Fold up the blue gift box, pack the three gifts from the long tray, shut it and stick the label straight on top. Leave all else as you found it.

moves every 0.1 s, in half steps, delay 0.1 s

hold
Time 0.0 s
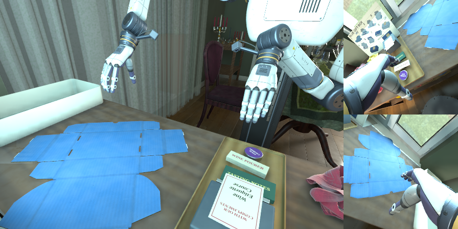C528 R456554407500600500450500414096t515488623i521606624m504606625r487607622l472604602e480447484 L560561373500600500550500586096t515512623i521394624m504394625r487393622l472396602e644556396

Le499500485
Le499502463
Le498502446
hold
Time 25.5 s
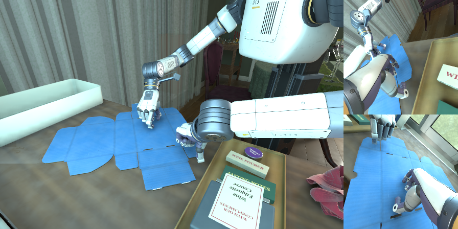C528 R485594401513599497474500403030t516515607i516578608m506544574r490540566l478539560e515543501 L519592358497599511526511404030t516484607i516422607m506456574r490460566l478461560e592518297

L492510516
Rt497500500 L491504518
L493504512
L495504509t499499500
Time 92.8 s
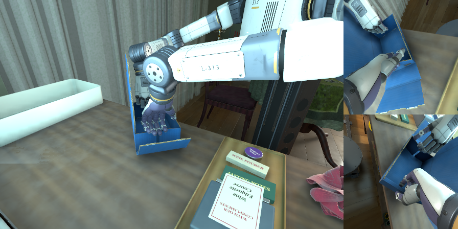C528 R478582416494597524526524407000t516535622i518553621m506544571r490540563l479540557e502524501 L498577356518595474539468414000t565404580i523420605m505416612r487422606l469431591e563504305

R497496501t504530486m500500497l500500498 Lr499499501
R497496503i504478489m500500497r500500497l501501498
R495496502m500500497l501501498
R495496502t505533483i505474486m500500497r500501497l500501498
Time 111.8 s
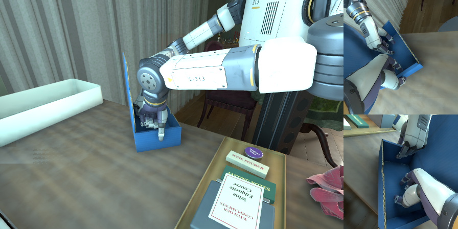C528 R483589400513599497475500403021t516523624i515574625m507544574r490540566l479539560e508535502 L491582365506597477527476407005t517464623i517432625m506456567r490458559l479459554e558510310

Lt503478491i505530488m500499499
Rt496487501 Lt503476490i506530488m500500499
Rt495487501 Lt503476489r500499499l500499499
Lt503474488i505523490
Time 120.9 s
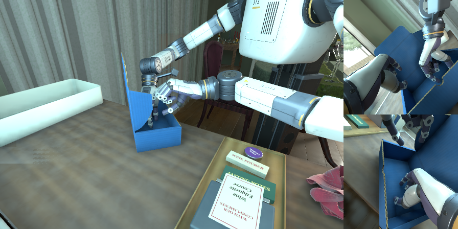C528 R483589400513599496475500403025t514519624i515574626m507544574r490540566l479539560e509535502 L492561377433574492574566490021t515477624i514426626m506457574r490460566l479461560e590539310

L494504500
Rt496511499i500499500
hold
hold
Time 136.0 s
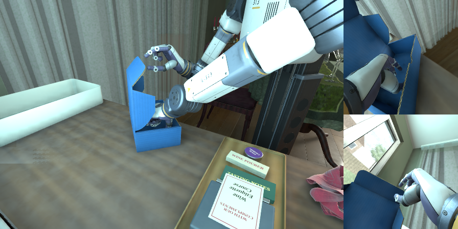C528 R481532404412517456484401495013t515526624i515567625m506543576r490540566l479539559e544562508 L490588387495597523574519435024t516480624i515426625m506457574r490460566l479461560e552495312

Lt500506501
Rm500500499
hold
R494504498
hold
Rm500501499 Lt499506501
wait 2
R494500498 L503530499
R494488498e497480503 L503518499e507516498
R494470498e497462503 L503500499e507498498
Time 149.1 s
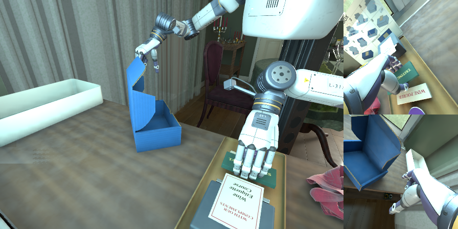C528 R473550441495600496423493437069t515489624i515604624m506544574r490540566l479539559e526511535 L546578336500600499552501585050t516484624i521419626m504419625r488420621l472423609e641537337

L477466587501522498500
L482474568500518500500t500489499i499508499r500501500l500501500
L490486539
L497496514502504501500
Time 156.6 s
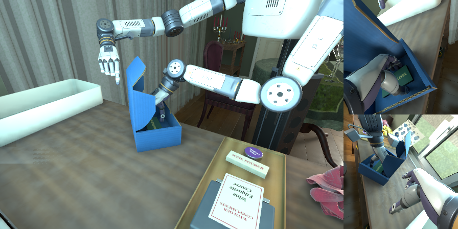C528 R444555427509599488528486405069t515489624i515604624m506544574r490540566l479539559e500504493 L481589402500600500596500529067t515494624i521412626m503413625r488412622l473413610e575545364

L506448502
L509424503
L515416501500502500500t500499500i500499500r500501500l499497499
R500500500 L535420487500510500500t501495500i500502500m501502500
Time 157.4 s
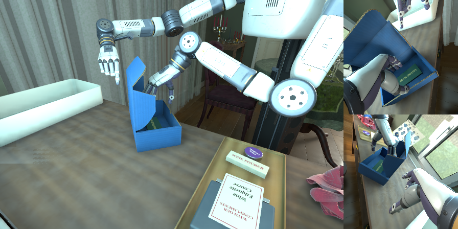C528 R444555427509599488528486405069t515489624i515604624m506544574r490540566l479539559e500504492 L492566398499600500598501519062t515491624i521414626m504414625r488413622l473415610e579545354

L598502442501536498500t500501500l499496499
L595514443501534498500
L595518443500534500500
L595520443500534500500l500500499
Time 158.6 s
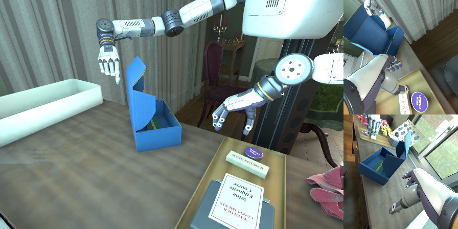C528 R444555427509599488528486405069t515489624i515604624m506544574r490540566l479539559e500504492 L551573364499600500586500449062t515492624i521414626m504415625r488414622l473415610e632501300

L561512463500522500500l499494498
L534508478500512500500l499494498
L514504490
hold
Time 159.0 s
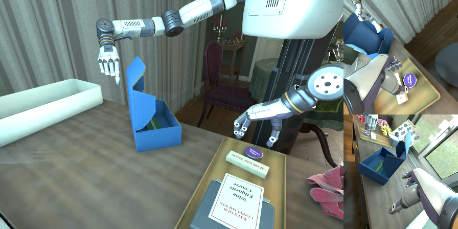C528 R444555427509599488528486405069t515489624i515604624m506544574r490540566l479539559e500504492 L564576356500600500576500436062t515492624i521414626m504415625r488414622l474416611e632482294

hold
hold
L500518500500512500500
L499536497500524500500
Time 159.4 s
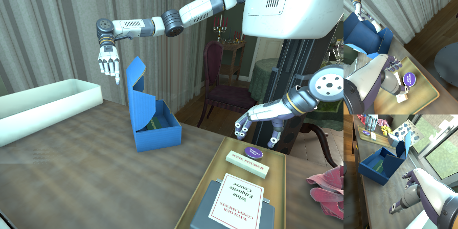C528 R444555427509599488528486405069t515489624i515604624m506544574r490540566l479539559e500504492 L564576356500600500576500435062t515492624i521414626m504415625r488414622l474416611e632482294

L497546497500526500500
L496546499500520500500
L498542499500512500500
L498536499
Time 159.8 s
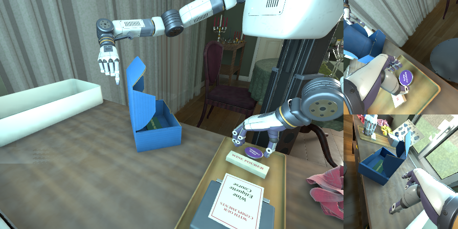C528 R444555426509599488528486405069t515489624i515604624m506544574r490540566l479539559e500504492 L563585356500600500565500424062t515492624i521414626m504415625r488414622l474416611e631489295

L501522498
hold
L500502500
Lt500494500i500505500m500506500r500506500l499499499
Lt500498500i500500499m499500500l499501499
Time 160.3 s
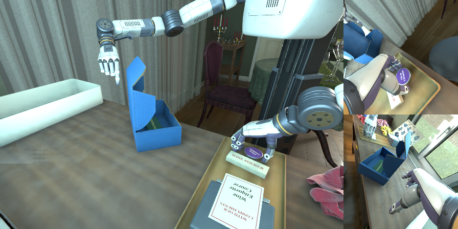C528 R444555427509599488528486405069t515489624i515604624m506544574r490540566l479539559e500504492 L563589356500600500564500423062t515492624i521414626m504415625r488414622l474416611e630493296

Lt500494500i500502500m500501500l499502499
Lt501489499i500505500m500503500r500504500l499502498
Lt501488499i500507500
Lt501489499i500506500m500505500r500504500l499501499
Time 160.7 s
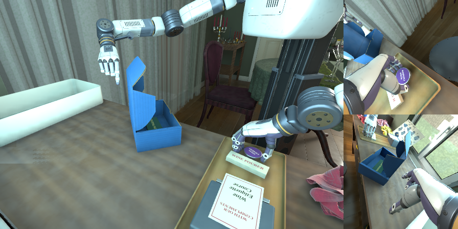C528 R444555427509599488528486405069t515489624i515604624m506544574r490540566l479539559e500504492 L563589356500600500564500423054t515486624i521417625m504417625r488420622l473420611e630493296

Lt500491499i500508499m500505499r500504500l500503500
Lt500491499i500509499r500504500
L500498500l500503500
L500482500t500490499
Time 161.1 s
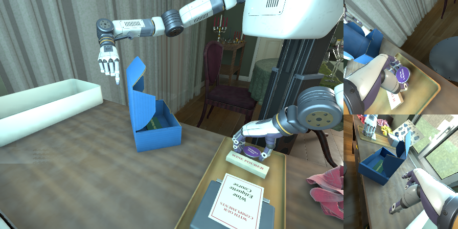C528 R444555427509599488528486405069t515489624i515604624m506544574r490540566l479539559e500504492 L563589356500600500564500423047t515482624i521419625m504421625r488425622l473423609e630493296

L499460502m500503500
L490440509500492500500
L477430521500484500500
L462438535500474500500
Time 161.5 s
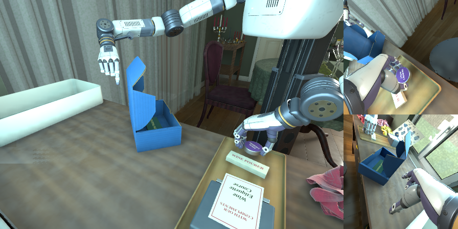C528 R444555426509599488528486405069t515489624i515604624m506544574r490540566l479539559e500504492 L562580357500600500567500425047t515483624i521420625m504421625r488426622l472424609e630487295

L452452544500468500500
L452466544500468500500t502489498
L458472538500472500500
L475484523500482500500
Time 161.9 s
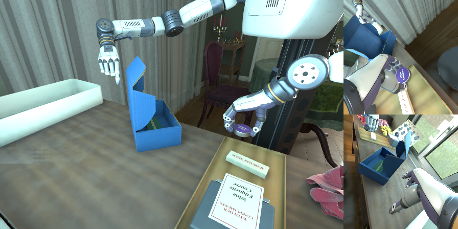C528 R444555427509599488528486405069t515489624i515604624m506544574r490540566l479539559e500504492 L554572364500600500579500439047t515483624i521420625m504421625r488426622l472424609e630495297

hold
hold
hold
hold
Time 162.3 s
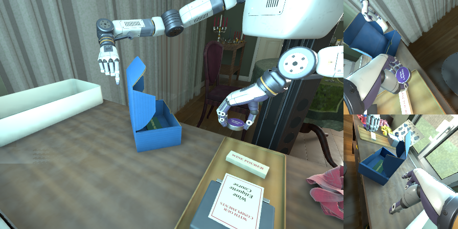C528 R444555427509599488528486405069t515489624i515604624m506544574r490540566l479539559e500504492 L551570367500600500584500445047t516482624i521420625m504421625r488426622l472424609e630501299

L482484508500490500500
L460470515500480500500
L435458527500472500500
L420460532500466500500
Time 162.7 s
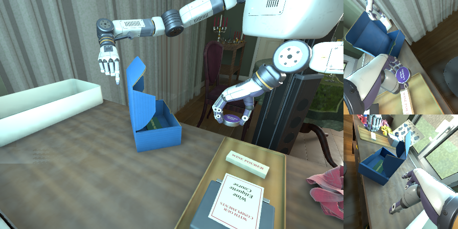C528 R445555427509599488528486405069t515489624i515604624m506544574r490540566l479539559e500504492 L544565369500600500589500455047t516482624i521420625m504421625r488426622l472424609e627510303

L407472538500462500500
L403492539500460500500e411606580
L400506540500460500500
L399514542499460502500
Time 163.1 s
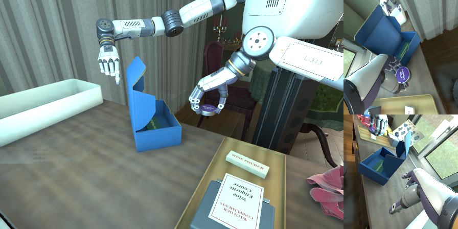C528 R444555427509599488528486405069t515489624i515604624m506544574r490540566l479539559e500504492 L527562376501600500597500478047t516482624i521420625m504421625r488426622l472424609e614527314

L399518542499460502500
L399518542497462501500
L398516541499462502500
L400518540500462500500
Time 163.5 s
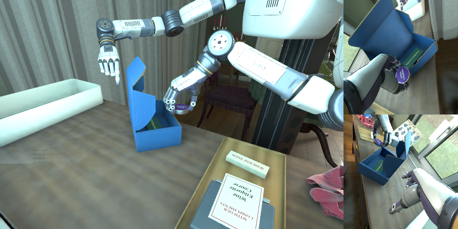C528 R444555427509599488528486405069t515489624i515604624m506544574r490540566l479539559e500504492 L506565384500600500600500505047t516482624i521420625m504421625r488426622l472424609e596541333

L404528535500464500500
L412540530499470502500
L437556515499482502500e463500542
L463566501499492502500
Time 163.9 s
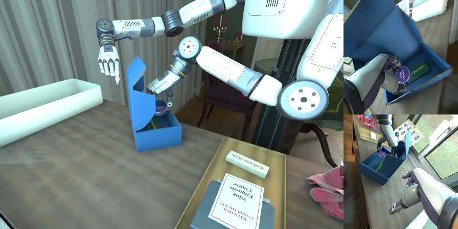C528 R444555427509599488528486405069t515489624i515604624m506544574r490540566l479539559e500504492 L488571391500600500596500528047t516482624i521420625m504421625r488426622l472424609e580544351

L483560494
L496546494
L499536497
L501532498t500492499i499506500
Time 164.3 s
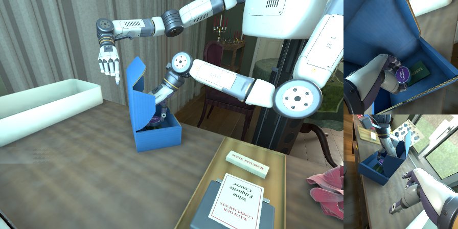C528 R444555426509599488528486405069t515489624i515604624m506544574r490540566l479539559e500504492 L484583390500600500596500530047t516482624i521420625m504421625r488426622l472424609e579544354

L502520501t500497500i500502500m500501500
L502508501t500501500i500499500m500499500r500499500l500499500
Lt500503500i500497500m500497500r500496500l500496500
Lt500505500i500495500m500494500r500494500l500494500
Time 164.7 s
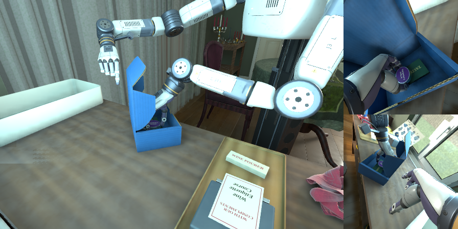C528 R444555427509599488528486405069t515489624i515604624m506544574r490540566l479539559e500504492 L485586390500600500596500530050t515484624i521418625m504420625r488425622l472423609e580545354

Lt500509500i500493500m500493500r500489500l501491500
Lt500507500i500497500m500496500
Li500500499
Li500502500l500497500
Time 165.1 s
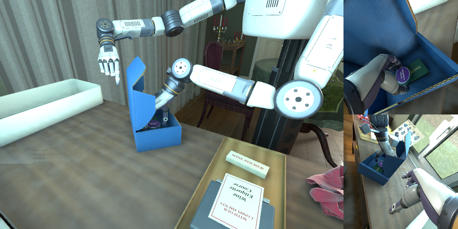C528 R444555427509599488528486405069t515489624i515604624m506544574r490540566l479539559e500504492 L485586390500600500596500529063t515492624i521413625m504414625r488415622l473414609e580545354

hold
hold
hold
L500496500l500499500
L504476501
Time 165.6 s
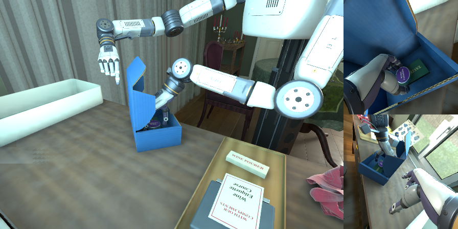C528 R444555427509599488528486405069t515489624i515604624m506544574r490540566l479539559e500504492 L485586390500600500596500529063t515492624i521414625m504414625r488414622l473412609e580545354

L510452502t500499500l500501500
L516430502
L524422498500498500500t500495500i500505500m500505500r500504500l500502500e494494487
L541428481500492500500i500502500m500501500l499502499
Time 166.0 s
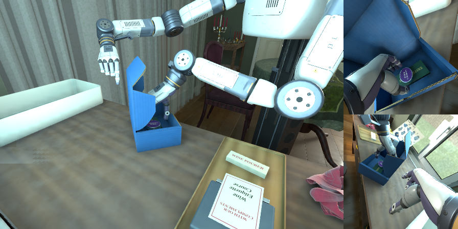C528 R444555427509599488528486405069t515489624i515604624m506544574r490540566l479539559e500504492 L487575391499600500596500530062t515492624i521414625m504414625r488414622l473415610e579544353

L561444463501486498500t500496500i500504500m500504500r500504500l499498499
L579466448501480498500t500496500i500505500m500505500r500505500l499503498
L586482440498478499500i500502500m500502500l500503499
L589500437498478499500t499497500i500503500m500504500l500502499
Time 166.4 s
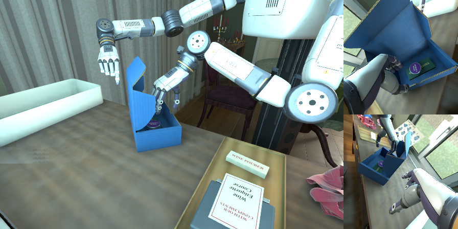C528 R444555427509599488528486405069t515489624i515604624m506544574r490540566l479539559e500504492 L497565385499600501593500538053t516487624i521419625m504419625r488419622l472416610e585545348

L587512436501478498500t500497500i500502500m500501500l500501500e585500459
L587520438501478498500t500501500i500501500e590494458
L585522435498478499500t500496500i500503500m500501500e592488459
L587522438498478499500t499500500i500501500
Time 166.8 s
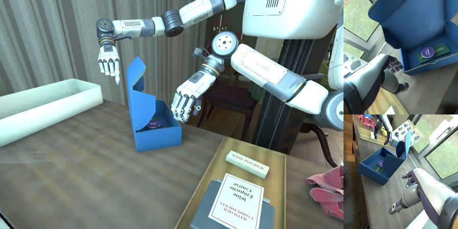C528 R444555427509599488528486405069t515489624i515604624m506544574r490540566l479539559e500504492 L518567371500600500585500553048t515485624i521422626m504421626r488422622l472420609e608545339

L587522438500480500500
L587520438500480500500t500501500
L585520437501480498500
L584522439501478498500
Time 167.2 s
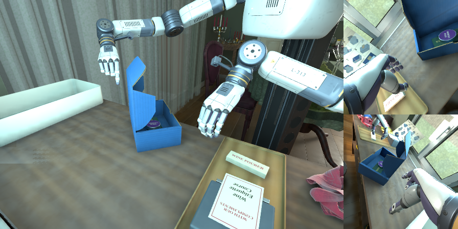C528 R444555427509599488528486405069t515489624i515604624m506544574r490540566l479539559e500504492 L533571360499600500577501563046t515484624i521423626m504422625r488422622l472420609e623540333

L581522440498478499500e585448465
L572518450498482499500
L555512460500486500500
L531508479
